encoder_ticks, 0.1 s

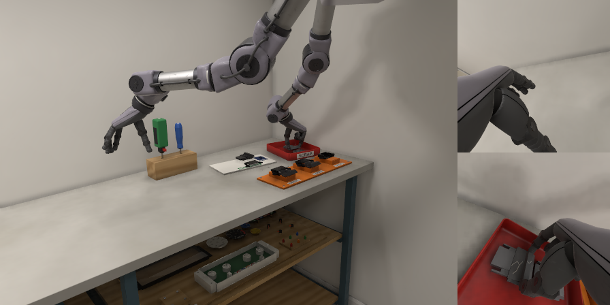R joints 0 30 37 9 -67 138, 139 -649 829, 2 -1 -100, -88 -48 -1, 30, tips 15 14 124, 23 73 125, 5 45 63, -12 43 56, -28 40 51. L joints 29 -15 55 160 49 -169, 623 6 996, 0 0 -100, -100 0 0, 96, tips 15 12 123, 26 -105 124, 5 -106 125, -16 -106 122, -40 -102 103. Torso joints 788. Base. Camera 114 1005 1298, 19 -94 -29, -98 -19 -3
2043,2388,2464,2149,1280,3617,30,15,14,124,23,73,125,5,45,63,-12,43,56,-28,40,51,2377,1877,2676,3867,2601,130,96,15,12,123,26,-105,124,5,-106,125,-16,-106,122,-40,-102,103,788,0,0,2048

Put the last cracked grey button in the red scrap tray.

2062,2379,2428,2132,1300,3617,15,17,30,122,22,59,122,5,45,63,-12,43,56,-27,40,51,2378,1877,2675,3868,2601,130,96,15,12,123,26,-105,124,5,-106,125,-16,-106,122,-40,-102,103,788,0,0,2048
